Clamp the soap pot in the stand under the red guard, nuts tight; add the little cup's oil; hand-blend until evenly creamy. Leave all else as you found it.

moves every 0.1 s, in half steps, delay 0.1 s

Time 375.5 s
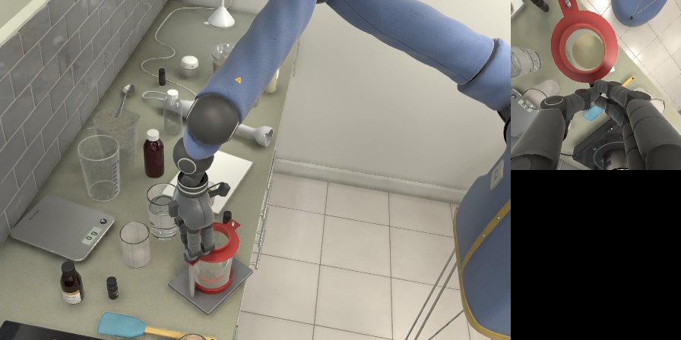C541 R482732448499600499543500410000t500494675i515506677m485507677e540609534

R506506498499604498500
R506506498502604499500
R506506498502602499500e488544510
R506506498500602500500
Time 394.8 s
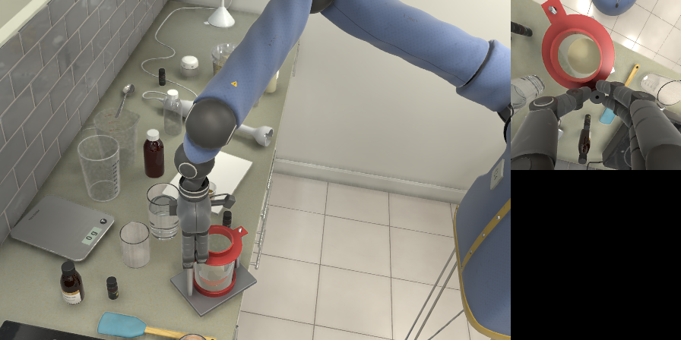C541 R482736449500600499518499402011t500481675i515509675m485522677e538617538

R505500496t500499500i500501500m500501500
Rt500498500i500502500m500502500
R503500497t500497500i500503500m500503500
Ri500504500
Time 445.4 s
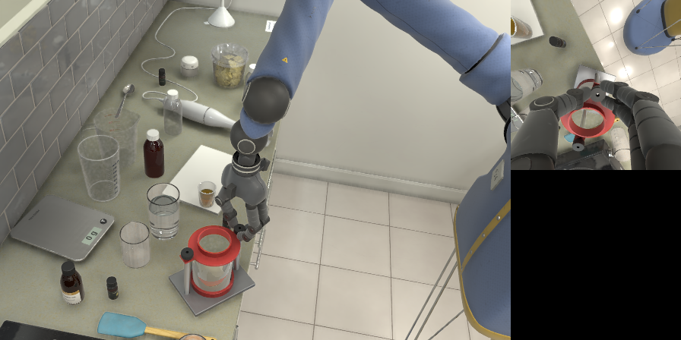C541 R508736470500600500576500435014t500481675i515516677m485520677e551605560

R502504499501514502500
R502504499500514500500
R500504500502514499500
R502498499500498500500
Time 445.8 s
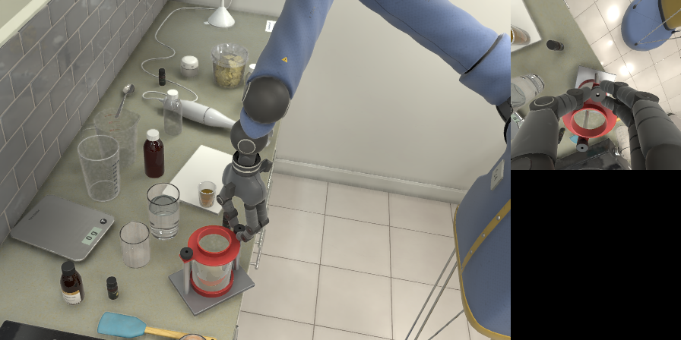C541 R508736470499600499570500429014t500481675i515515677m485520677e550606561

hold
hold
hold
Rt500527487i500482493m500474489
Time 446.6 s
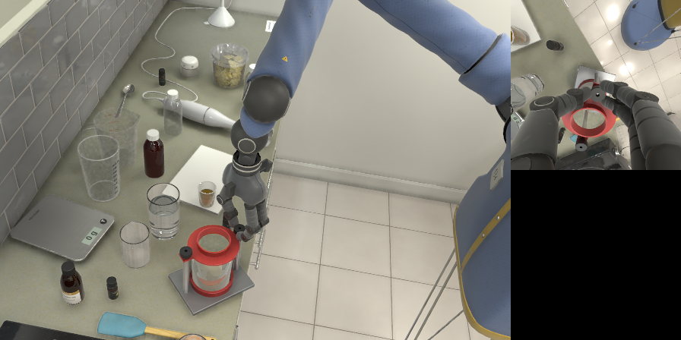C541 R508736470499600499570500428014t500481675i515515677m485520677e551606561

R502502499502532499500
R502504499502528499500
R500498497500488500500
hold
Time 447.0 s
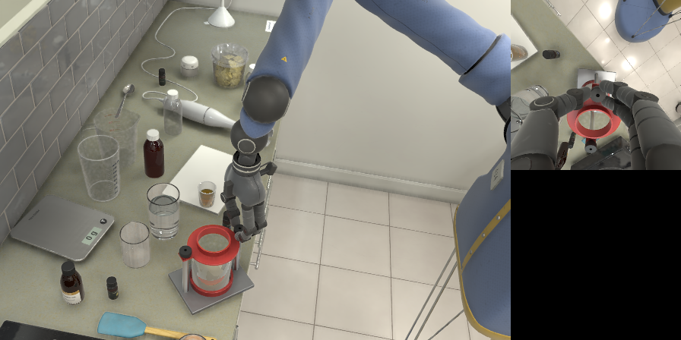C541 R508736470500600499556499417014t500481675i515515677m485521677e550608562

hold
hold
R502498499501502502500
hold
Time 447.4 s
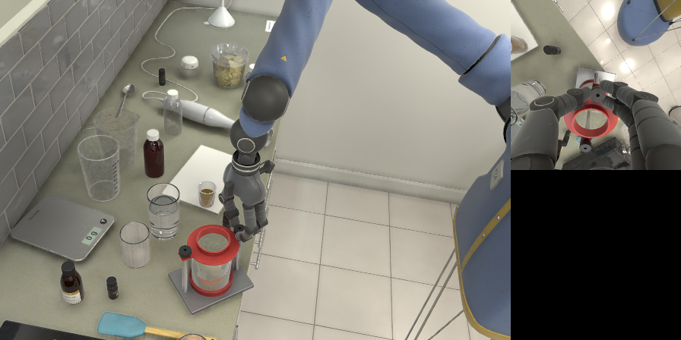C541 R508736470500600498564499423014t500481675i515515677m485520677e550608562

hold
R500496497t500514494i500491496m500486495
Rt500501500i500499500m500499500
Rt500499500i500501500m500501500
Rt500498500i500502500m500503500
Rt500497500i500503500m500503500
hold
Rt500498500m500502500
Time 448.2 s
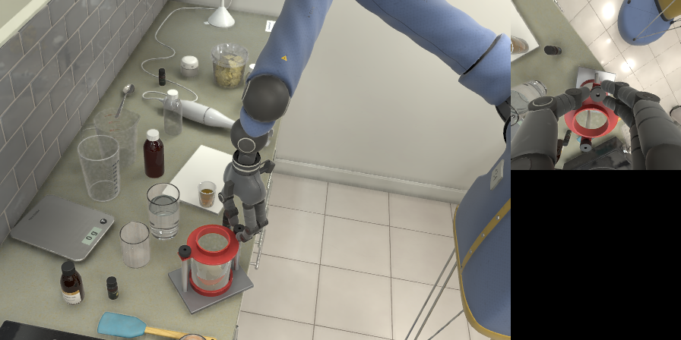C541 R508736470499600499563500422021t500478676i515518677m485524678e550608562

Ri500502500
Rm500500499
R503498497m500498500
R503490497t500494500i500510500m500504500
R503478497i500511500
R503464497t500494500i500508500e510480502
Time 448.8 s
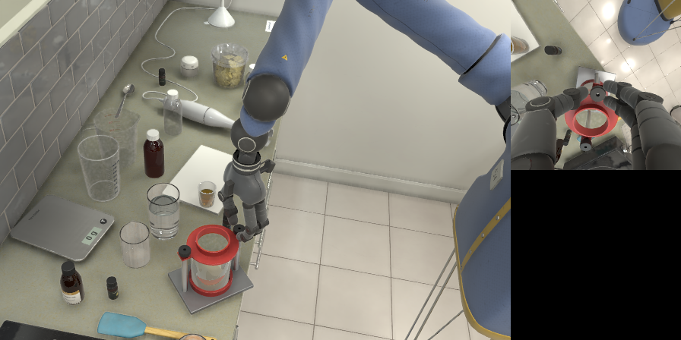C541 R508735470499600499563500422028t500474676i515524677m485526678e550607562

R503456497e514474504
R503458497e513478503
R502468496e508486501
R500480497
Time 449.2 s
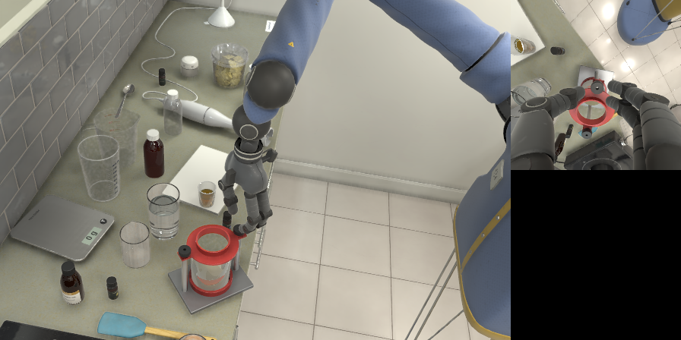C541 R508727470499600499563500422037t500470676i515529677m485529678e553602562

hold
hold
hold
hold
hold
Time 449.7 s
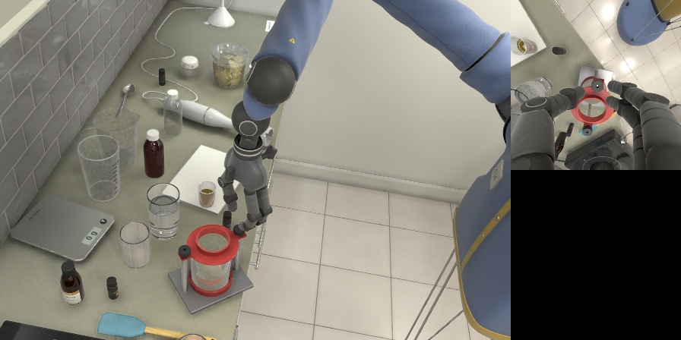C541 R508725470499600499563500422037t500470676i515529677m485529678e554601562

R498498494500502500500t500490500i500509500m500509500
R491498489500504500500t500482500i500518500m500518500
R486500486500506500500t500475500i500525500m500525500
R481500482501506502500t500473500i500527500m500528500
R478500482501506502500t500472500i500528500m500528500
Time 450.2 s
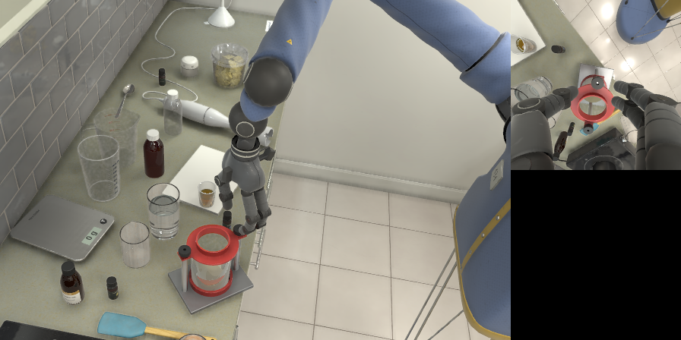C541 R506725468499600499561499421067t500454676i515544678m485544678e553601561

R478500482500506500500t500474500i500527500m500526500
R479500484500506500500t500482500m500519500
R479500484503506500500t500490500
R479498484503508500500
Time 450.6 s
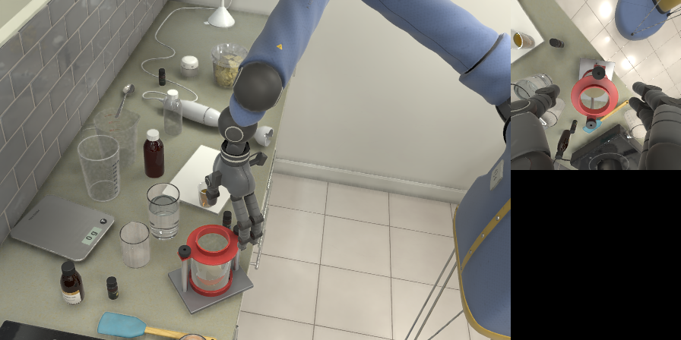C541 R501726465499600499557500418131t500422677i515576678m485576679e550603556

R479500481500508500500
R479500481500506500500
R481500482501506502500
R483500485501506502500
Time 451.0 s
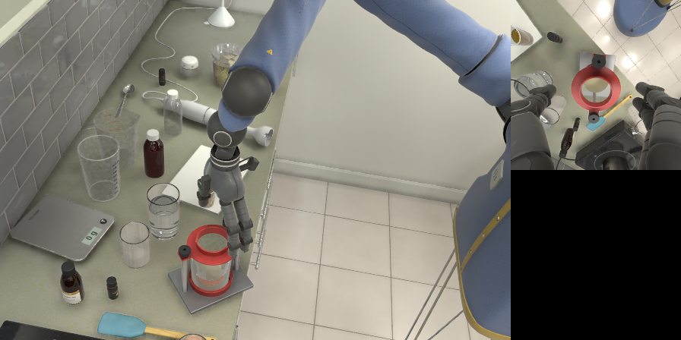C541 R496726462500600500553500415138t500419677i515579678m485580679e547604551

R488500489
R495498494500502500500
hold
hold
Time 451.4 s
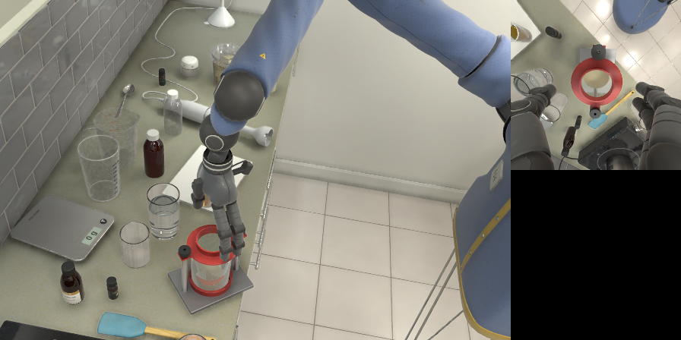C541 R493727460500600500550501414138t500419677i515579678m485580679e546605549

hold
hold
R502508496e496506498
R502520496e493510495
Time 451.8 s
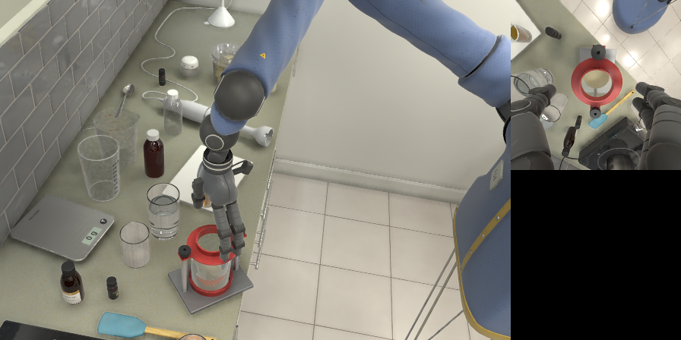C541 R493727460500600500550500414138t500419677i515579678m485580679e546605549

R502532496
R502540496
R503546497
R503546497
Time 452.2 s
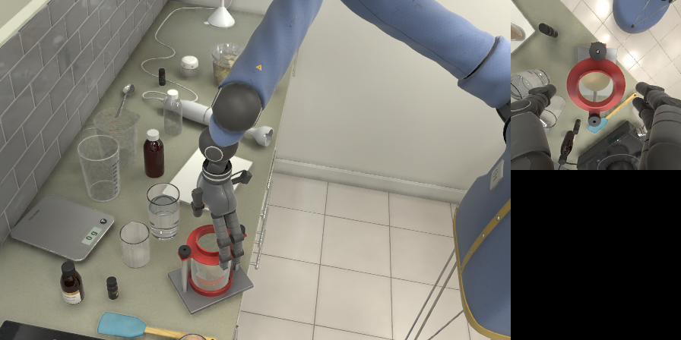C541 R493734459500600500550500414138t500419677i515579678m485580679e544608548

R503536497
R503524497
R503512497
hold
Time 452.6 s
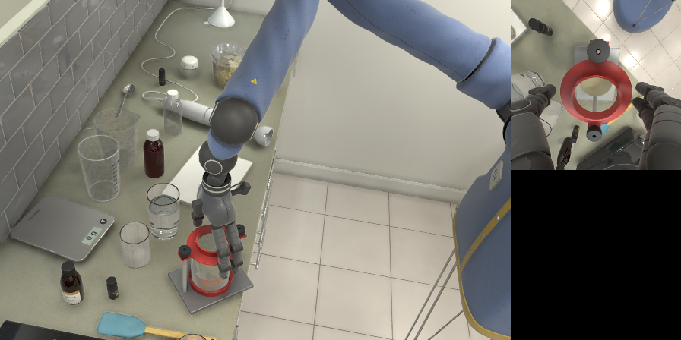C541 R493742460500600500550501414138t500419677i515579678m485580679e542613548

hold
Rt500505500i500496500m500497500
Rt500506500i500495500m500496500
Ri500495500
Ri500495500m500497499
Rt500501500i500495500m500497499
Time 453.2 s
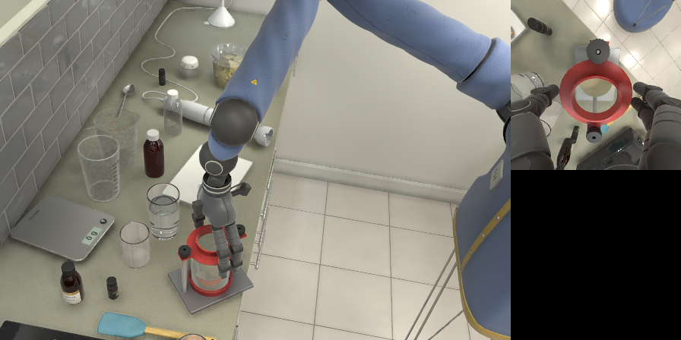C541 R493742460500600500550501414127t500425677i515573678m485575678e542614548

Rt500501500i500495500m500496500
Rt500503500i500495500m500495500
Rt500503500i500495500m500495500
Rt500503500i500495500m500495500
Rt500503500i500494500m500495500
Rt500503500i500494500m500495500
Rt500504500i500494500m500495500
Rt500499500i500500501m500495500
Rt500501500i500498500m500499500
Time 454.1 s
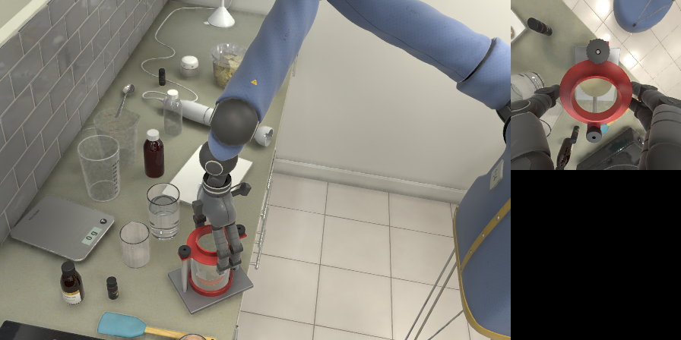C541 R493742460500600500550501414112t500429677i515564678m485564678e542614548

Rt500513501i500489501m500491501
Rt500527500i500479499m500481500
Rt500536498i500472498m500473499
hold
R500496497t500536497i500471498m500472498
Rm500472499
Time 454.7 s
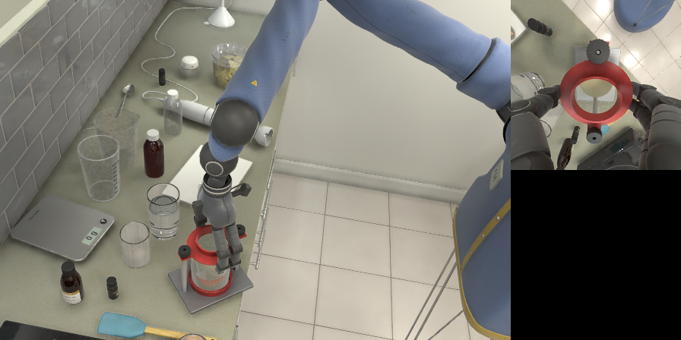C541 R493742460499600501550501413106t500433677i515561678m485562678e542614548

hold
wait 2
R500486497
R500474500
R501456504497502500500e513476510
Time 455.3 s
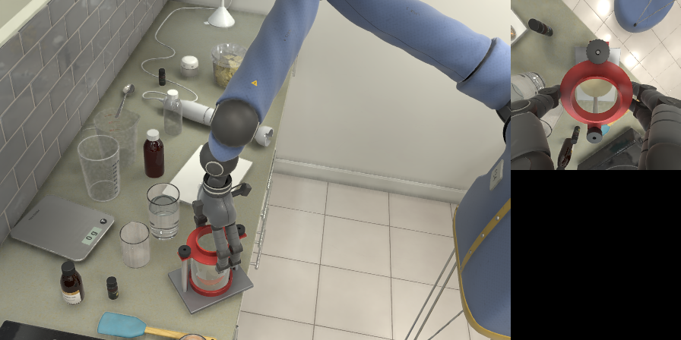C541 R493742460499600501550501413106t500433676i515561678m485562678e542614547

R502434509497506500500
R504412515500508500500
R504386517500510500500
R502380524500514500500
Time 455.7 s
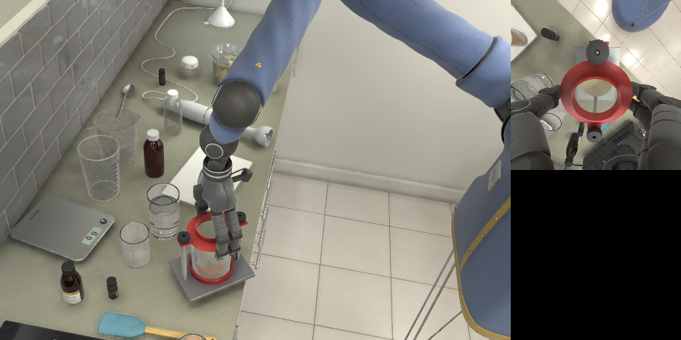C541 R493731463500600501546501411106t500433676i515561678m485562678e545608550

R501382533500518500500e534452526
R501396543500518500500e541438519
R499404550500520500500e548426515
R501416558500520500500e546442522
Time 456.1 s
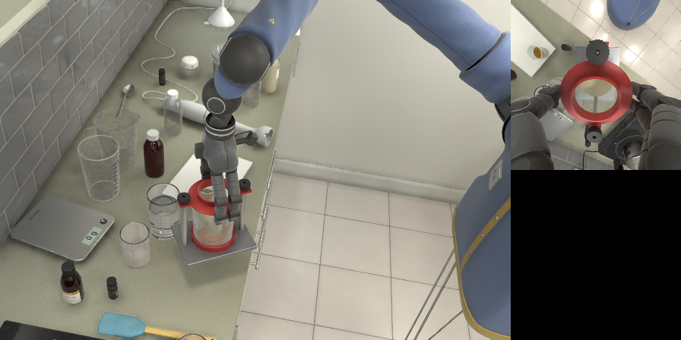C541 R493711471499600500535500406106t500433676i515561678m485562678e553596557

R502428566500520500500e539468535
R500444577500520500500e536482545
R499456588500520500500e535490549
R500466592502520499500e542480543
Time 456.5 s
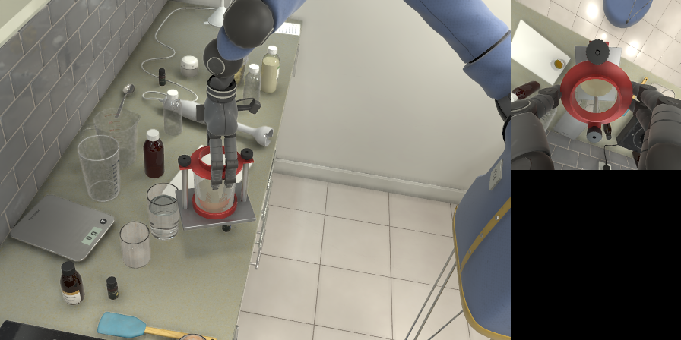C541 R492700486500600500520500402106t500433676i515561678m485562678e563588565

R501474597501520502500e547470536
R502480598501520502500e544482542
R502486601501520502500e536502551
R499494601500520500500e530516553
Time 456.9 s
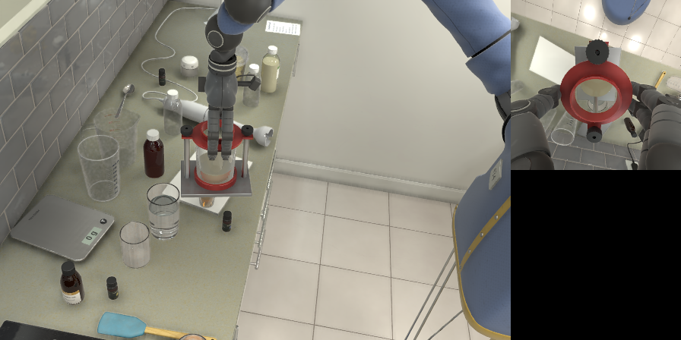C541 R492698508500600500506500400106t500433676i515561678m485562678e573584576

R499500604500520500500e529518551
R499504601500520500500e526522548
R501508597501520502500e524524545
R503516593501520502500e521528542
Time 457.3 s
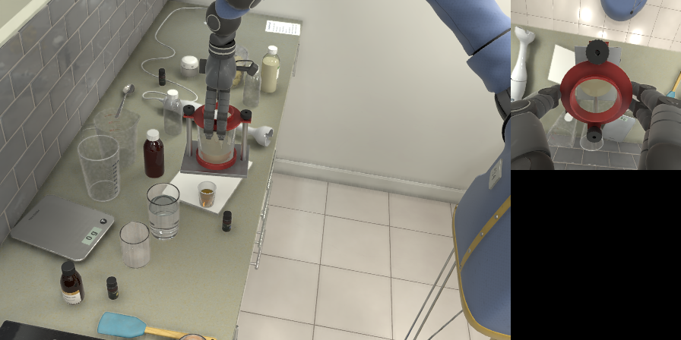C541 R491702530500600500491500400106t500433676i515561678m485562678e580588588

R502524591501520502500e518530542
R501530587501518502500e513540541
R500538580501518502500
R501548571500518500500
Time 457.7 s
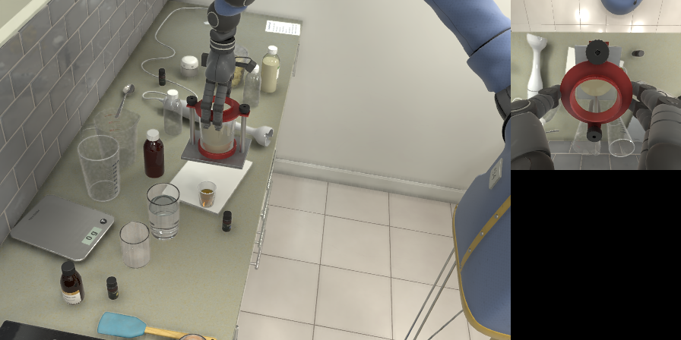C541 R491711550500600500477500403106t500433676i515561678m485562678e585595598

R501554561500518500500
R501552546501516502500
R504550533501512502500
R504542520501510502500e492536512
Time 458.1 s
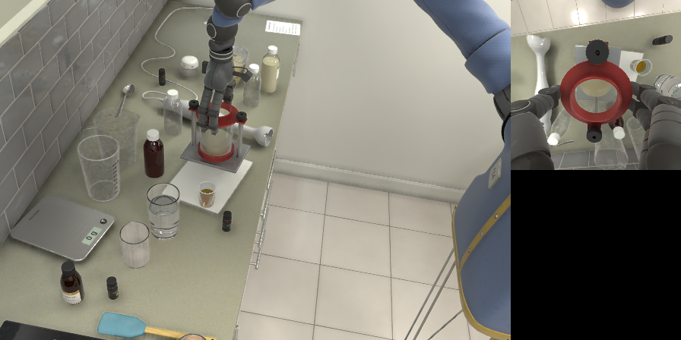C541 R490726563501600501465501406106t500433676i515561678m485562678e586605605

R502532512501508502500e489530506
R503518503e490522503
R502506499e494516502
R503494497e494510499
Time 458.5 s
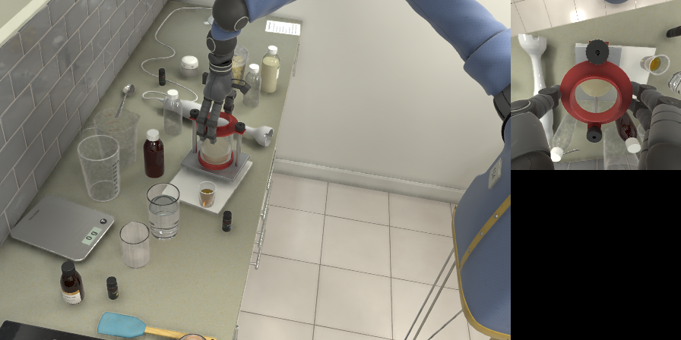C541 R490736566501600501461501408106t500433676i515561678m485562678e584611607

R503486497e496504498
Re496500498
hold
hold
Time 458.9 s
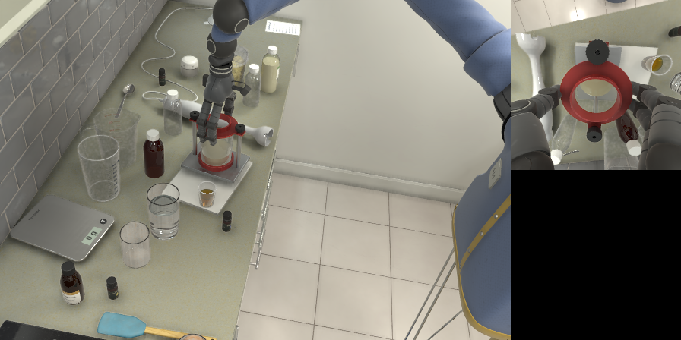C541 R490737566500600501461501408106t500433676i515561678m485562678e584612608

hold
hold
R502480496
R502478496
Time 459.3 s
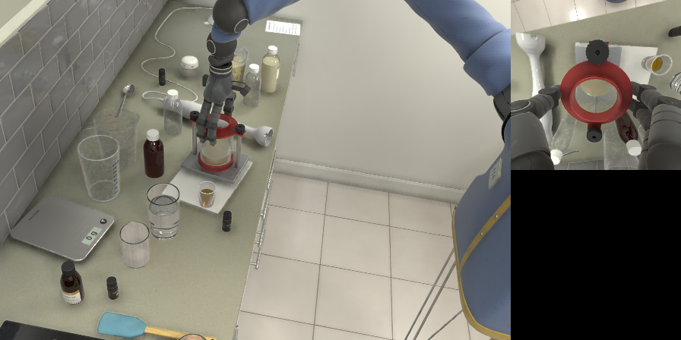C541 R490737566500600501461501408106t500433676i515561678m485562678e584612607

Re496502498
Re496502498
Re496502498
R503482497e497500497
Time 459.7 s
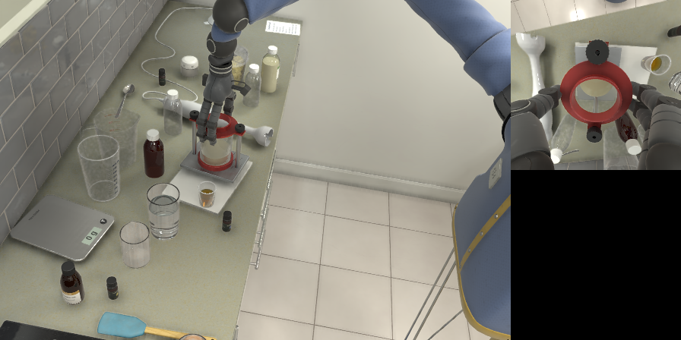C541 R490737566500600501461501408106t500433676i515561678m485562678e584612608

Re497500497
Re496502498
Re496500498
R503484497e495502497
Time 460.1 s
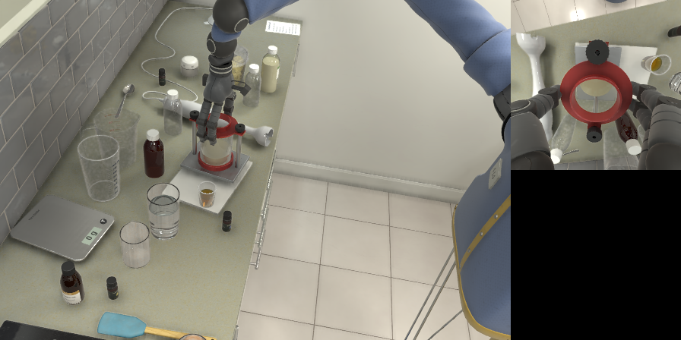C541 R490737566500600501461501408106t500433676i515561678m485562678e584612608

R503488497e495504497
R502490496e493506498
R502490496e493506498
R502490496e493506498
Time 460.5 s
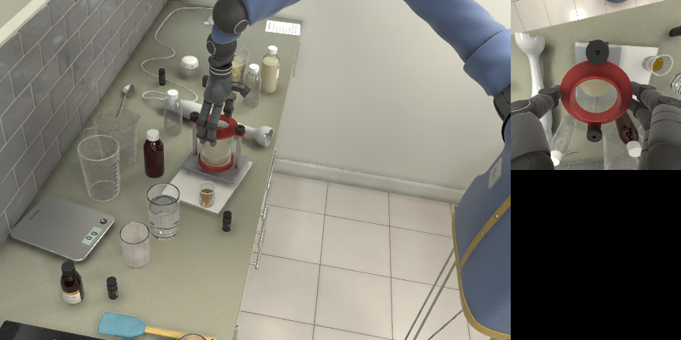C541 R490738566500600501461501408106t500433676i515561678m485562678e584613608

R503492497e496506498
R503492497e493508498
R503492497e494508499
R503496497e494508499
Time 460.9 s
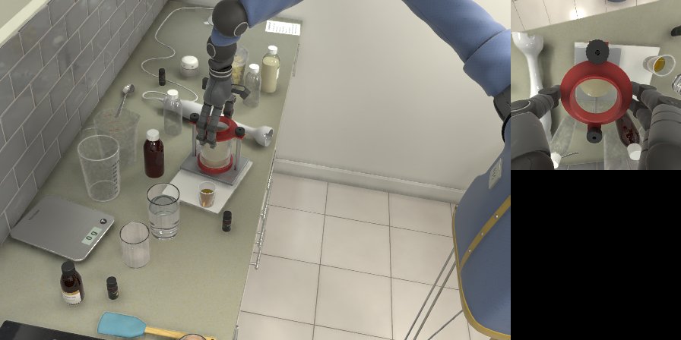C541 R490740566500600501461501408106t500433676i515561678m485562678e584614608

R503498497e495520504
R502482499e496510501
Re500504503
Re498502501
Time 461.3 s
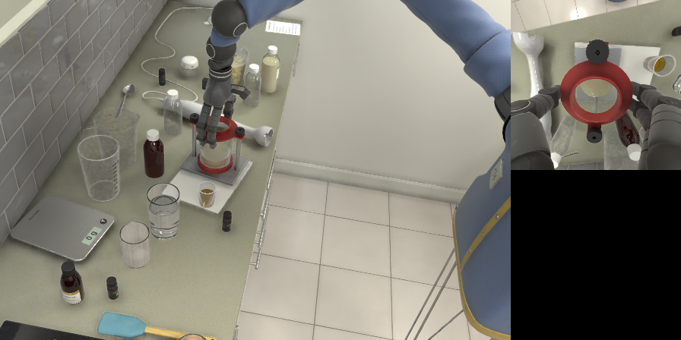C541 R490740566501600502461502408106t500433676i515561678m485562678e583615608

Re500504500
Re499502498
Re499502498
Re499504498
